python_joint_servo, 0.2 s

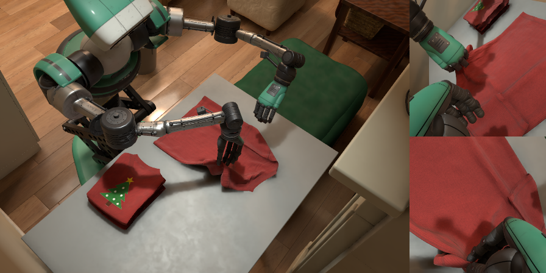R joints 116 8 -95 59 99 -89 -52, 614 -27 868, 17 -57 -81, -16 79 -59, 0, tips 16 39 125, 22 53 126, 4 51 126, -13 47 122, -27 49 109. L joints 98 40 -61 63 108 -93 -71, 631 212 903, 7 -1 -100, 9 100 0, 28, tips 15 -26 124, 21 -68 125, 4 -68 125, -12 -68 122, -28 -70 109. Torso joints 127. Base. Camera 912 -602 1952, -30 47 -83, 80 60 5
right.servo_j([2.021, 0.136, -1.655, 1.023, 1.723, -1.557, -0.914])
right.gripper.move(0.000)
right.move_thumb(0.016, 0.039, 0.125)
right.move_index(0.022, 0.053, 0.126)
right.move_middle(0.004, 0.051, 0.126)
right.move_ring(-0.013, 0.047, 0.122)
right.move_little(-0.027, 0.049, 0.109)
left.servo_j([1.717, 0.696, -1.065, 1.092, 1.880, -1.622, -1.247])
left.gripper.move(0.028)
left.move_thumb(0.015, -0.026, 0.124)
left.move_index(0.021, -0.068, 0.125)
left.move_middle(0.004, -0.068, 0.125)
left.move_ring(-0.012, -0.068, 0.122)
left.move_little(-0.028, -0.070, 0.109)
torso.move(0.127)
base.move(0.000, 0.000, 0.000)

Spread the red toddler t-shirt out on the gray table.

right.servo_j([2.024, 0.119, -1.684, 1.024, 1.744, -1.527, -0.900])
right.move_thumb(0.020, 0.079, 0.104)
right.move_index(0.019, 0.030, 0.116)
right.move_middle(0.005, 0.041, 0.120)
right.move_ring(-0.012, 0.048, 0.122)
left.servo_j([1.716, 0.696, -1.065, 1.092, 1.880, -1.622, -1.248])
left.move_thumb(0.015, -0.025, 0.124)
left.move_ring(-0.013, -0.068, 0.122)
